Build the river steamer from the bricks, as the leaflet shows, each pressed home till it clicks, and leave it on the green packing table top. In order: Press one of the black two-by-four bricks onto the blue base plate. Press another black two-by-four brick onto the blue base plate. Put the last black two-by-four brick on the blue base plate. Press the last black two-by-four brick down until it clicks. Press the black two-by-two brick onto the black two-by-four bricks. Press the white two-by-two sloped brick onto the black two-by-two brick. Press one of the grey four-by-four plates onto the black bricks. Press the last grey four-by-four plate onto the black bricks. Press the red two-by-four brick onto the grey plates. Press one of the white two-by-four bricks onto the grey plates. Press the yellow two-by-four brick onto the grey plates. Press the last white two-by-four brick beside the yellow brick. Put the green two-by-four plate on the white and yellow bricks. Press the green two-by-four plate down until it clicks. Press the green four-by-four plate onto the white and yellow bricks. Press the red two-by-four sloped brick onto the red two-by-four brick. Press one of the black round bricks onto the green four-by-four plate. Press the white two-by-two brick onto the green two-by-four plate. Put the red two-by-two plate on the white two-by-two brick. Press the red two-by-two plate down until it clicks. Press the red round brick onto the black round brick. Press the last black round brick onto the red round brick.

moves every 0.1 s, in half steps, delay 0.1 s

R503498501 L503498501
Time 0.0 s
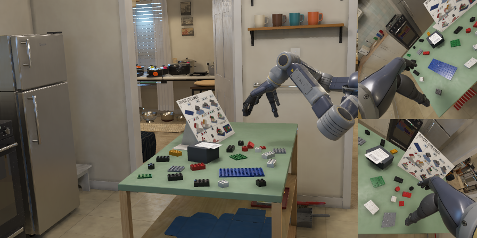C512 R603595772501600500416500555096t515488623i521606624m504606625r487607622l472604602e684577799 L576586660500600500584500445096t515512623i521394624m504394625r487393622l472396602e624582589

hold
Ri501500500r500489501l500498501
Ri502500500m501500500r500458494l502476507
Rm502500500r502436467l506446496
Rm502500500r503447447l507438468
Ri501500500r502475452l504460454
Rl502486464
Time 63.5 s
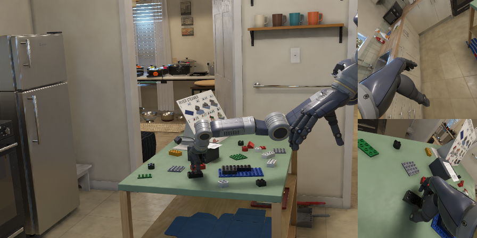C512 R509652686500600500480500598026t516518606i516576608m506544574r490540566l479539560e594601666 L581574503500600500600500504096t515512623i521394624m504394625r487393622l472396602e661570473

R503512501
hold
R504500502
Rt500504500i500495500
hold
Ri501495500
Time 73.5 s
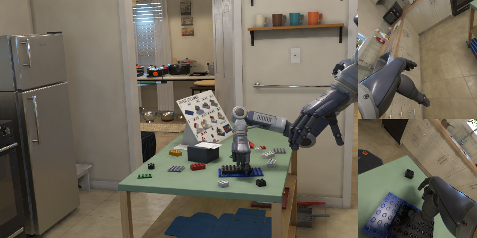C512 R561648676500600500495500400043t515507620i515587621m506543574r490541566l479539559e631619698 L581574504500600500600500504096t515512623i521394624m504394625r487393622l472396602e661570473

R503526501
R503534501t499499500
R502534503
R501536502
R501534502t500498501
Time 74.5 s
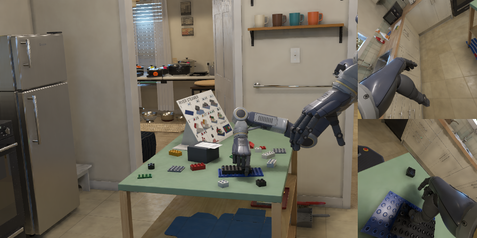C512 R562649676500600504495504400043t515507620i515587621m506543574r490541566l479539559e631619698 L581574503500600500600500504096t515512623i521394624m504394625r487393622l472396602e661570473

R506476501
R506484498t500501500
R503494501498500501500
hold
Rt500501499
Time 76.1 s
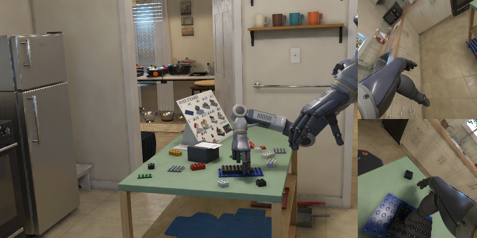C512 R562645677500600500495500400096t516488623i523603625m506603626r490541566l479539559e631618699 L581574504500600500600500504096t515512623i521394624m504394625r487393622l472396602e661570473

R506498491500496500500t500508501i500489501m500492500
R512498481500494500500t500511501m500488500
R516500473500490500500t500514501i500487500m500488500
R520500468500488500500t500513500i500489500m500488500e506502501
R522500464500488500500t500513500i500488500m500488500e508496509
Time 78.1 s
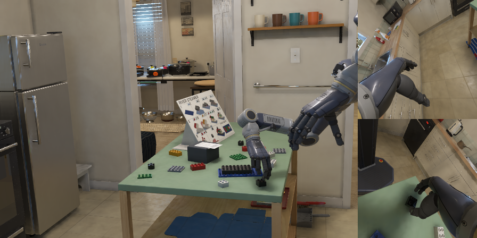C512 R575646652500600500524500403046t515516624i524577625m506577626r490540566l479539559e633618700 L581574504500600500600500504096t515512623i521394624m504394625r487393622l472396602e661570473

R500530500t500503500i500497500m500497500r500499500
R500524500t500504500i500495500m500495500
Ri500495500
R503502501t500504500i500495500m500495500
R503500501t500504500i500495500m500495500r500501500
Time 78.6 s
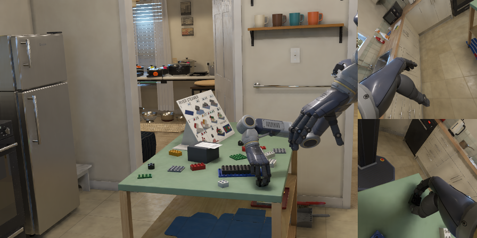C512 R574652652500600500526500403034t515522624i524571625m506571625r490540566l479539559e634620699 L581574504500600500600500504096t515512623i521394624m504394625r487393622l472396602e661570473

Rt500504500i500495500m500495500
Rt500499500i500497500m500495500
Rt500510498i499495499m500496498r500500499l500500499
Rt502523494i499490497m499491496r500500497l500500498
Rt503533488i498486495m499488494l501500497
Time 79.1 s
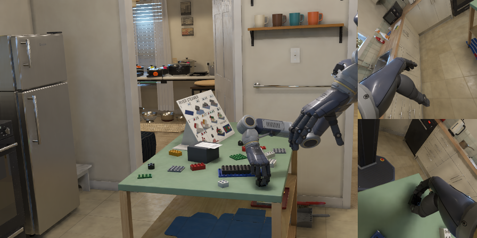C512 R574653652500600500526500403028t515523624i524566626m506566625r490540566l479539559e634620699 L581574504500600500600500504096t515512623i521394624m504394625r487393622l472396602e661570473

Rt503531489m499487494r500500497
Rt503531489i498484495m500485494r500500497l501501497
Ri498483495r500500497
R503496501r500500497l500500498
R503486501r500500497l500500498
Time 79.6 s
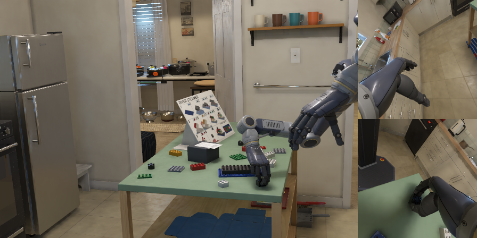C512 R574653652500600500526500403025t515526624i524566625m507567625r490540561l479540555e634620699 L581574504500600500600500504096t515512623i521394624m504394625r487393622l472396602e661570473

R502472506500502500500
R501466532500508500500r500501497l500501498
R502464563500516500500e518476536
R503472583500520500500e530468547
R505482594500522500500r499501499l500501499e532476536
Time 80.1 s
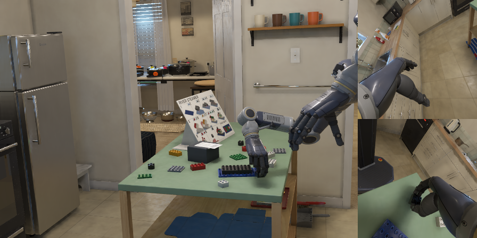C512 R574645662500600500517500402025t515526624i524566625m507566625r490541557l479540552e636617703 L581574503500600500600500504096t515512623i521394624m504394625r487393622l472396602e661570473

R504488597500522500500e532486525
R503492595500522500500e530478528
R503496586500520500500r500501499l500501499e528470532
R505498571500516500500e521476522
R504504540
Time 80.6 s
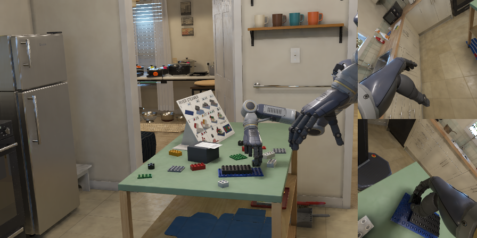C512 R575642687500600500497500400025t515526624i524566625m507566625r490542556l478542551e645610712 L581574504500600500600500504096t515512623i521394624m504394625r487393622l472396602e661570473

R500512512
hold
R502502499
hold
hold
R502506499500502500500
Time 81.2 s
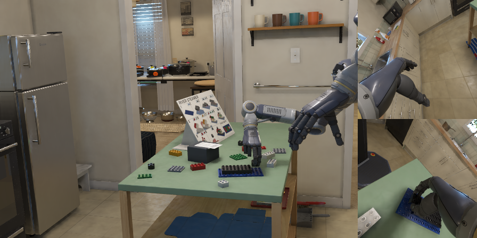C512 R575644690500600500495500400025t515526624i524566625m507566625r490542556l478542551e646609713 L581574504500600500600500504096t515512623i521394624m504394625r487393622l472396602e661570473

R502512499
R501518502
R501522502
R500518500
R499510498
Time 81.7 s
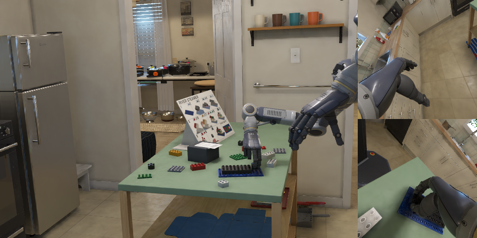C512 R575648690500600500494500400025t515526624i524566625m507566625r490542556l478542551e647611712 L581574504500600500600500504096t515512623i521394624m504394625r487393622l472396602e661570473

R500506500
R500506500
hold
hold
R500510500
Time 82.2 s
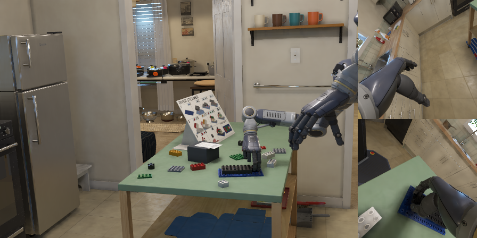C512 R575650690500600500495500400025t515526624i524566625m507566625r490542556l478542551e647612711 L581574504500600500600500504096t515512623i521394624m504394625r487393622l472396602e661570473

R500518500
R500524500
R501526502
R501526502
hold
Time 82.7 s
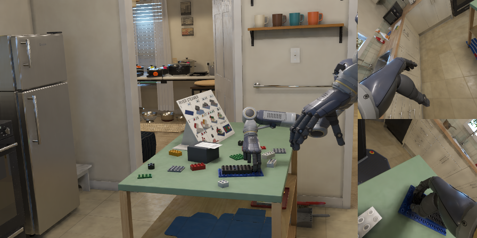C512 R575652690499600500494500400025t515525624i524566625m507566624r490542556l478542551e646612711 L582574503500600500600500504096t515512623i521394624m504394625r487393622l472396602e661570473

hold
R501512502t502524493i498488497m499489497r500501500
R501502502t501508498i499496499m500496499r500501500
R501500502t500499500i500501500m500501500r500499500
R501496502m500500499r500499500
R503478501t500499500i500501500m500501500
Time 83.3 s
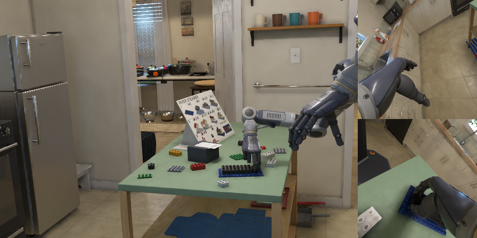C512 R574651690500600500495500400028t516524624i524567625m507567625r490543556l478542551e646612711 L581574504500600500600500504096t515512623i521394624m504394625r487393622l472396602e661570473

R502458496500504500500t500498500i500502500m500502500e499484513
R501450483500514500500t500493500i500508500m500508500r500500502l500499501
R499452465500526500500t500492500i500509500m500510500r500499504l500499503
R496464448500534500500t500495500m499507500r500497505l501497504
R494476438498534501500r500499506l501498505
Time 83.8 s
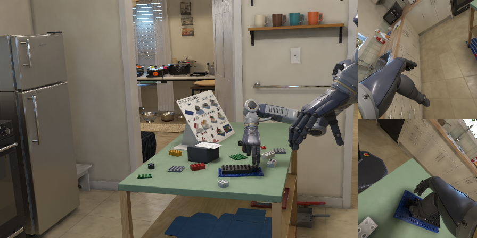C512 R574641686500600500484500401041t515518624i524574626m507574625r490542558l478541552e647611712 L581574504500600500600500504096t515512623i521394624m504394625r487393622l472396602e661570473

R493486445498528501500l500499502
R497494462500520500500r500501503l500500502
R500498478500510500500r500500502l500500502
R501500494r500500502
Rr500500502
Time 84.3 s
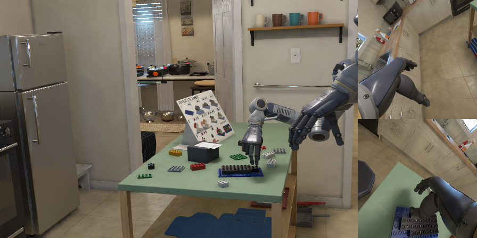C512 R573638674500600500462501408046t515516624i524577626m506577625r490540564l478539557e649616708 L581574504500600500600500504096t515512623i521394624m504394625r487393622l472396602e661570473

Rl501500502
hold
B500500494
B500500484
B501500473
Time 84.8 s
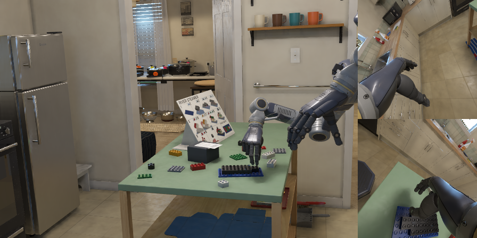C512 R574638675500600500461500408046t515516624i524577626m506577625r490540566l479539559e650616708 L580574505500600500600500502096t515512623i521394624m504394625r487393622l472396602e660570474

B501501462
B501501452
B501500444
B501500438
B500501432
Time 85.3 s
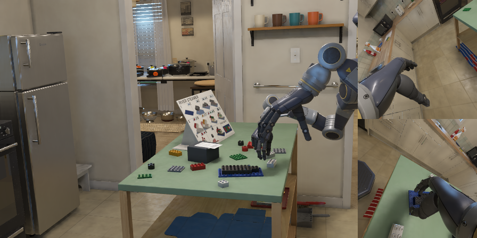C512 R588638693500600500445500416046t515516624i524577626m506577625r490540566l479539559e667616712 L564574524500600500599500485096t515512623i521394624m504394625r487393622l472396602e639570478

B501501427
B501501424
B501501424
R502500499 B501501425
B501500428
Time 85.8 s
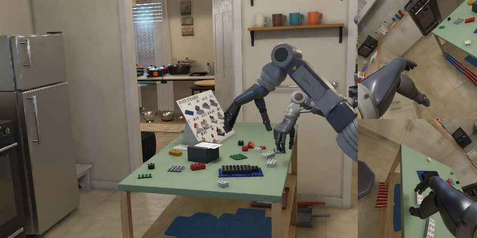C512 R617638715500600500424500435046t515516624i524577626m506577625r490540566l479539559e698616711 L546574560500600500590500457096t515512623i521394624m504394625r487393622l472396602e606570494

B501500432
B501501438
B501501445
B501500454
B501500464
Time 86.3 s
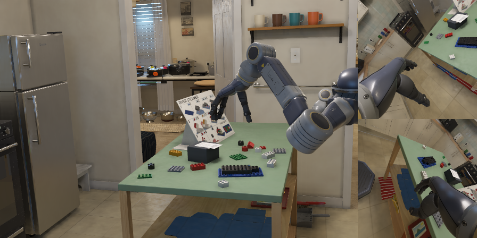C512 R646638727500600500410500456046t515516624i524577626m506577625r490540566l479539559e724616703 L539574594500600500577500437096t515512623i521394624m504394625r487393622l472396602e581570516

B500500475
B500500485
hold
hold
hold
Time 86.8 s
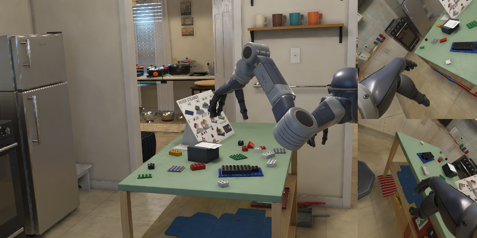C512 R654638729500600500407500462046t515516624i524577626m506577625r490540566l479539559e732616698 L539574603500600500573500432096t515512623i521394624m504394625r487393622l472396602e574570525

hold
hold
R481500512500506500500
R461500527500512500500
R442500539500516500500
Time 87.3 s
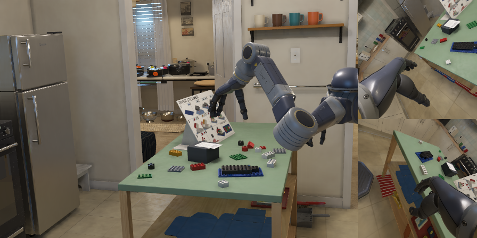C512 R651638731500600500406500465046t515516624i524577626m506577625r490540566l479539559e731616700 L539574603500600500573500432096t515512623i521394624m504394625r487393622l472396602e574570525

R428500548500520500500
R422500552501522502500e451476543
R422502552501522502500
R423502551501524502500
R423502554503524501500
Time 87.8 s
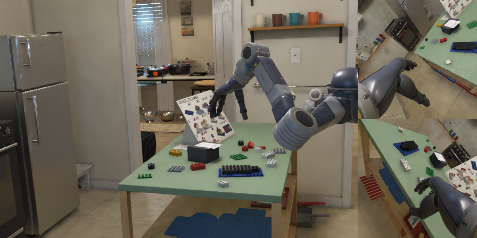C512 R630639744501600499401500484046t515516624i524577626m506577625r490540566l479539559e718610711 L539574603500600500573500432096t515512623i521394624m504394625r487393622l472396602e574570525

R423504554503522501500
R422506552501522502500e434470527
R422508552501524502500e431468522
R423510554503524501500e425468517
R424514553503522501500
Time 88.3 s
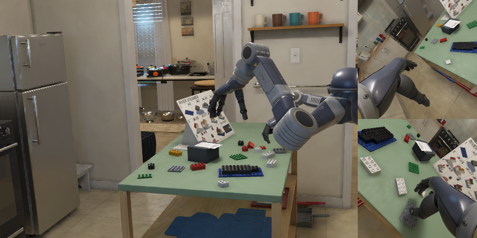C512 R608641759501600499400501506046t515516624i524577626m506577625r490540566l479539559e700602719 L539574603500600500573500432096t515512623i521394624m504394625r487393622l472396602e574570525

R428516551501522502500
R442518539501518502500
R462520526503514501500
R484512512
R498502504
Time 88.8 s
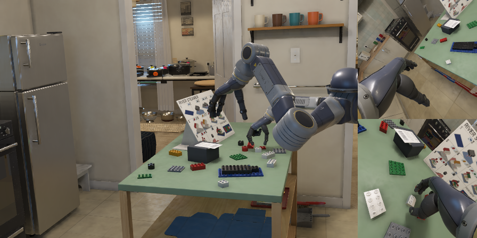C512 R592646770501600499402501522046t515516624i524577626m506577625r490540566l479539559e679595719 L539574603500600500573500432096t515512623i521394624m504394625r487393622l472396602e574570525

hold
hold
R504520500t500504500i500497500m500497500
R503538498t500507500m500498500
R502536499t500503500i500497500m500498500
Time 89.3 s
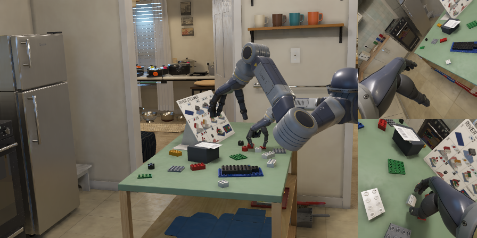C512 R592649770501600500402501522043t515517624i524576626m506576625r490540566l479539559e678595719 L539574603500600500573500432096t515512623i521394624m504394625r487393622l472396602e574570525

R502524499t500504500i500495500m500496500
R503512498t500504500i500495500
Ri500495500m500496500
Rt500504500i500494500m500496501
Rt500504500i500494500m500496501
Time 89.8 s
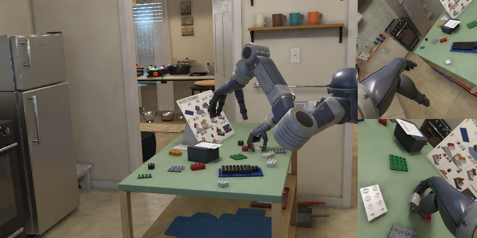C512 R592654770500600500402500522031t515524624i524569626m506571625r490540566l479539559e677597717 L539574603500600500573500432096t515512623i521394624m504394625r487393622l472396602e574570525

Rt500499500i500499500m500495500
Rm500494500
R502500499t501512497i499493498m500495498r500500499l500500499
Rt502526492i498487496m500491496r500500497l500500498
Rt503535488i498483495m499488494l500500497
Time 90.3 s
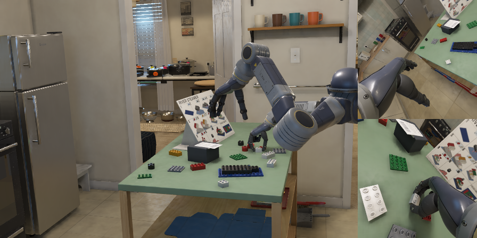C512 R592654770500600500402500522027t515523624i524566625m506566626r490540566l479539559e677597717 L539574603500600500573500432096t515512623i521394624m504394625r487393622l472396602e574570525

Rt503532488m499487494r500500497
Rt503531489r500500497l501501498
R503496498r500500497l501501498
R503484498r500500497l501501498
R501474494501504502500
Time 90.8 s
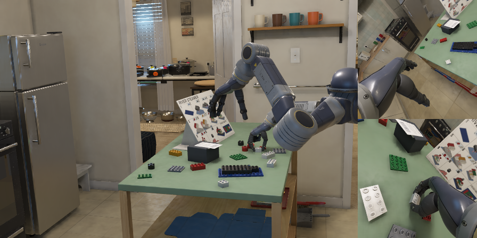C512 R592653770500600500402501522026t515526624i524566626m506567625r490540561l479540555e677597717 L539574603500600500573500432096t515512623i521394624m504394625r487393622l472396602e574570525

R493470471501516502500r500500497l500500498e530506507
R489474441500530500500
R484478418498540501500
R480484409498544501500r499501498l500501498
R478488405497546499500
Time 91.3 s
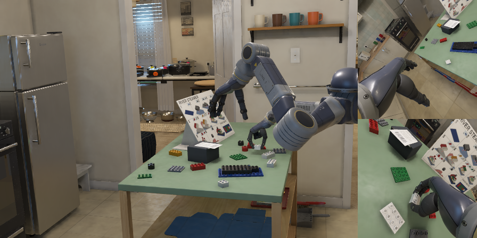C512 R589647756500600501411500545025t515526624i524566626m506567625r491540558l479540553e685600718 L539574603500600500573500432096t515512623i521394624m504394625r487393622l472396602e574570525

R478490405497548499500
R478492405500548500500
R478494405500548500500r500502499l500501500e449506480
R479494407497548499500e437500476
R479496407497548499500e427500468
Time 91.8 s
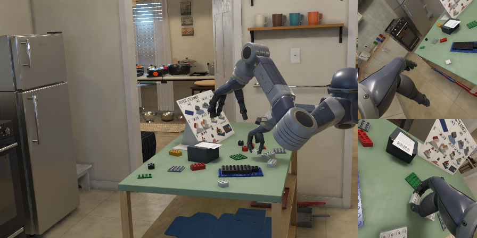C512 R582644730499600501440499580025t515526624i524566626m506567625r490542556l478542551e679605713 L539574603500600500573500432096t515512623i521394624m504394625r487393622l472396602e574570525

R479498404499548498500e420498460
R479498404499548498500e418494453
R479496407500548500500e415490445
R480498409500546500500
R481498415499542498500
